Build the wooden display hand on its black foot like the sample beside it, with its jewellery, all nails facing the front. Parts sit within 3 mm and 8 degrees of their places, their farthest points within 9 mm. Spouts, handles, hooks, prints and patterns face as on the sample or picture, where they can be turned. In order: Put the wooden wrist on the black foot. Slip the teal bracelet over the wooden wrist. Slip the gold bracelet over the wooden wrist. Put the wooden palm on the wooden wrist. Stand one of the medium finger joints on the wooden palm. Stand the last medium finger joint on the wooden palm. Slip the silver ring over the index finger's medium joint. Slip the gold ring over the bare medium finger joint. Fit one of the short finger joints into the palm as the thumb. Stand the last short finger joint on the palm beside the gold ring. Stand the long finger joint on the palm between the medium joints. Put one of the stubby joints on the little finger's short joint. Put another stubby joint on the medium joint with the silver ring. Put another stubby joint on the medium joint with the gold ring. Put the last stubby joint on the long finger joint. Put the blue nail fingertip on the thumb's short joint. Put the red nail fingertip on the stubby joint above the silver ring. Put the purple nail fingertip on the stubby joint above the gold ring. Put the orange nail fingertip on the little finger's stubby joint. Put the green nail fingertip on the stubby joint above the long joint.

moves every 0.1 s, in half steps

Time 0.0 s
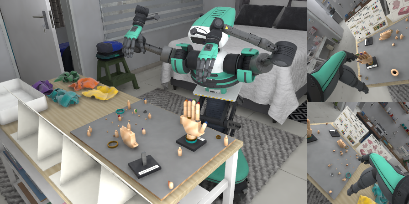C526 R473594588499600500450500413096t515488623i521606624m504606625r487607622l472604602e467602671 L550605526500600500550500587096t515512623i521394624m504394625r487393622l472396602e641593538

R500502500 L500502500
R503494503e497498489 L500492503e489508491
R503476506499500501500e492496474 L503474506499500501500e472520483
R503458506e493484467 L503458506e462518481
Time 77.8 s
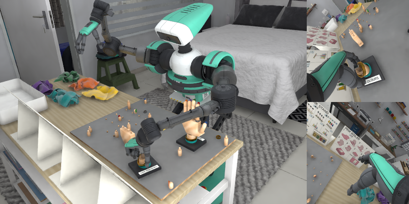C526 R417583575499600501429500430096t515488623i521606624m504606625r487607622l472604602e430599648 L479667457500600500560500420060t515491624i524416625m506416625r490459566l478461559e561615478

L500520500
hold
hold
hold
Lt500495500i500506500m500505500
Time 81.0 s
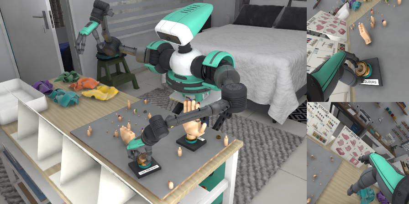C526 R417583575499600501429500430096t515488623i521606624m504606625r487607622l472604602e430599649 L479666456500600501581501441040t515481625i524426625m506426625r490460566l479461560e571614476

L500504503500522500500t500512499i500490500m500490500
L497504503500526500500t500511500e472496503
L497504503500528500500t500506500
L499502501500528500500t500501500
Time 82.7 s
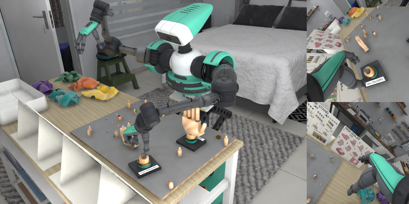C526 R417583575499600501429500430096t515488623i521606624m504606625r487607622l472604602e430600648 L479651457500600501562501421061t515491624i524416625m506416625r490460566l479461560e562609478

L500488500500472500500i500499500
L500492500500466500500
L501492499500462500500
L501492501500460500500
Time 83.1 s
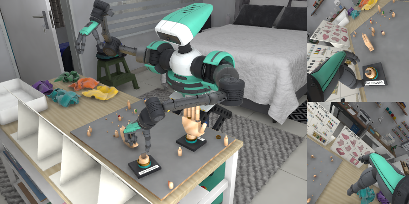C526 R417583575499600501429500430096t515488623i521606624m504606625r487607622l472604602e430600648 L479648457500600501578500438061t515491624i524415625m506415625r490460566l479461560e569608477

L501494501499460501500e540486497
L501494501499462501500
L504494501500462500500
L506496503500460500500
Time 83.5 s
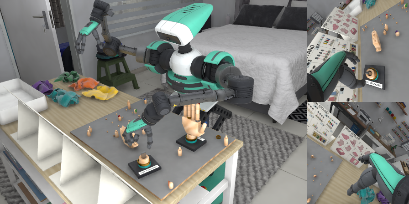C526 R417583576499600501429500430096t515488623i521606624m504606625r487607622l472604602e430600648 L479646457500600500593500462061t515491624i524415625m506415625r490460566l479461560e577606477

L507498504500460500500
L507498507500462500500e532484504
L507502507500462500500e531482506
L506504506500460500500
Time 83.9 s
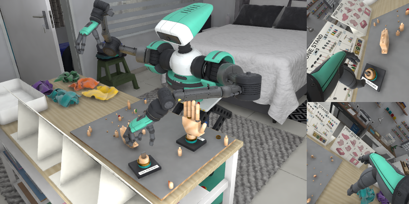C526 R417583575499600501429500430096t515488623i521606624m504606625r487607622l472604602e430599648 L481646458500600500599500490061t515491624i524415625m506415625r490460566l479461560e584603477

L506508503500460500500
L503508503500462500500
L501510501500462500500
L501510501500460500500
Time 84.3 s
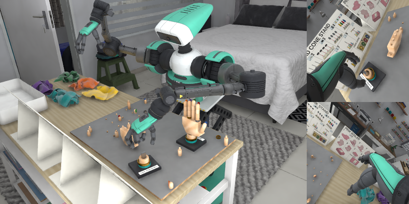C526 R417583575499600501429500430096t515488623i521606624m504606625r487607622l472604602e430600648 L481647458500600500598500518061t515491624i524415625m506415625r490460566l479461560e588602478

L501510501500460500500
L500510500500460500500
L500510500500460500500e494482500
L500510503500462500500
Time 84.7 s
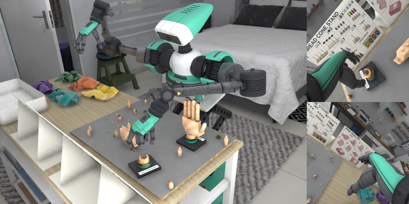C526 R417583575499600501429500430096t515488623i521606624m504606625r487607622l472604602e430599648 L481649458500600500589500546061t515491624i524415625m506415625r490460566l479461560e588600478

L500510503500462500500
L501512501501460499500
L500512500500460500500
L499512501500460500500
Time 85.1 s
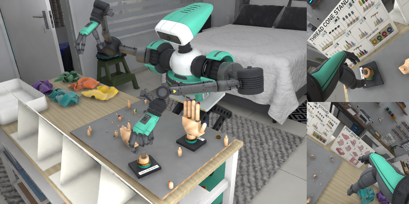C526 R417583575499600501429500430096t515488623i521606624m504606625r487607622l472604602e430599649 L481651458500600500573500569061t515491624i524415625m506415625r490460566l479461560e585598478

L500512500499460499500
L500510500499460499500e472482503
L500510500500462500500
L500510500500462500500
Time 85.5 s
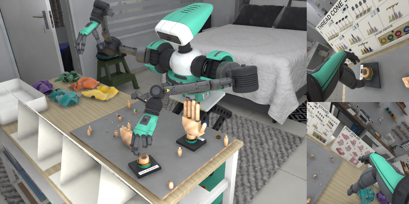C526 R417583575499600501429500430096t515488623i521606624m504606625r487607622l472604602e430599649 L481653458500600499550500586061t515491624i524415625m506415625r490460566l479461560e580596478

L500510500500464500500
L500510500500468500500
L501512501500476500500
L501516501501486499500
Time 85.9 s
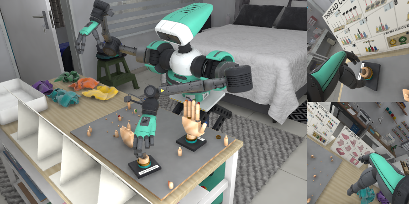C526 R417583575499600501429500430096t515488623i521606624m504606625r487607622l472604602e430599649 L481655458500600500529500596061t515491624i524415625m506415625r490460566l479461560e574596478

L500514500
L500512500500498500500
hold
hold
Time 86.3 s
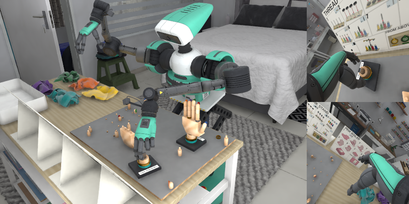C526 R417583575499600501429500430096t515488623i521606624m504606625r487607622l472604602e430599649 L481657458500600500526500596061t515491624i524415625m506415625r490460566l479461560e573597478

hold
L500516500
L500532500
L499540501e493506499
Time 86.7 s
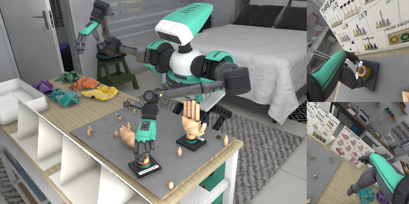C526 R417583576499600501429500430096t515488623i521606624m504606625r487607622l472604602e430599649 L481661458500600500526500596061t515491624i524415625m506415625r490460566l479461560e573598478

L499538501e492502500
L497536500
L497534500499500501500
L500524500
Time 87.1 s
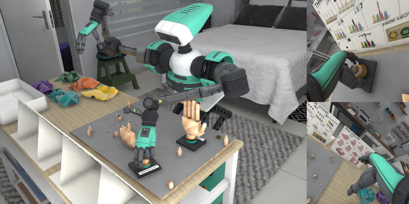C526 R417583576499600501429500430096t515488623i521606624m504606625r487607622l472604602e429600648 L481668458500600499526501596061t515491624i524415625m506415625r490460566l479461560e571599478

hold
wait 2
Lt500494500i500505500m500505500
hold
Lt500494500i500505500m500505500
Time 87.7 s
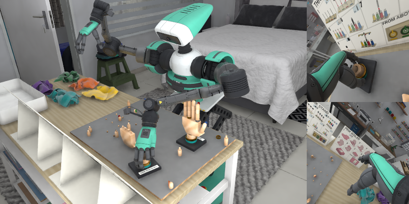C526 R417583575499600501429500430096t515488623i521606624m504606625r487607622l472604602e429600648 L481668458500600499526501596053t515487624i524419625m506419625r490460566l479461560e571600478

Lt500496500i500505500m500505500
Lt500499500i500501500m500501500
Lt500496500i500502500m500502500r500500498l500500498
Lt500501500i499500500m500499500r500500499l501500500
Lt500497500i500503500m500502500l500500499
Lt500499500i500502500r500500501l500500501
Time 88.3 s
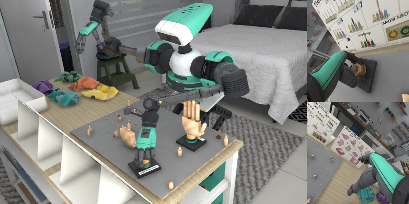C526 R417583575499600501429500430096t515488623i521606624m504606625r487607622l472604602e429600648 L481668458500600499526501596044t515483624i524424625m506423625r490460565l479461559e571600478

Lt500497500
Lt500500501
Lt500496500i500502500m500502500r500500499l500500499
Lt500495500i500503500r500500497l501500497
Lm500502500
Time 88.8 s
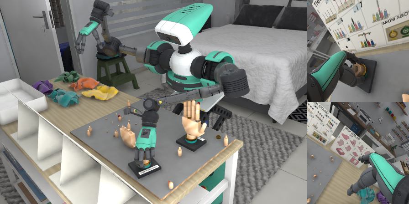C526 R417583575499600501429500430096t515488623i521606624m504606625r487607622l472604602e429600648 L481668458500600499526501596041t515481625i524426625m506424625r490460565l479461558e571600478

Lm500502500r500500497
Lt500497500r500499498
L501502499r500499500
L509502497t500498500
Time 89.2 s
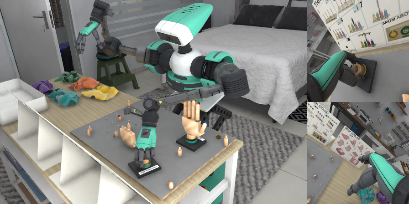C526 R417583576499600501429500430096t515488623i521606624m504606625r487607622l472604602e429600648 L481668458500600499526501596041t515481625i524426625m506425625r490459562l479461557e571600478

Lr500500501l500500501
L507502499
Lr500500501
hold
Lr500500501l500500501
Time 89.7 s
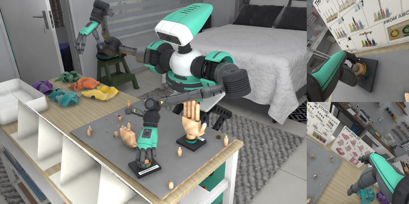C526 R417583575499600501429500430096t515488623i521606624m504606625r487607622l472604602e429600648 L482668458500600499526501596040t515481625i524426625m506425625r490459563l479461557e572600478

Lt500499500i500501500
Lt500503500i500496500m500496500r500500501l500500501
Lt500508500i500492500m500492500r500500502l500500501
Lt500509500i500491500m500491500
hold
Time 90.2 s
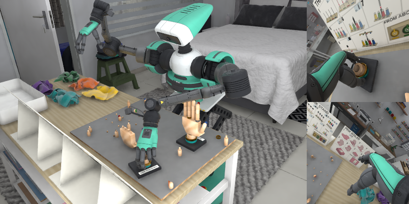C526 R417583575499600501429500430096t515488623i521606624m504606625r487607622l472604602e429600648 L482668458500600499526501596057t515489625i524417626m506417625r490459566l478461559e572600478

hold
L500502500
Lt500501499
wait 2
L499500501
L496496501
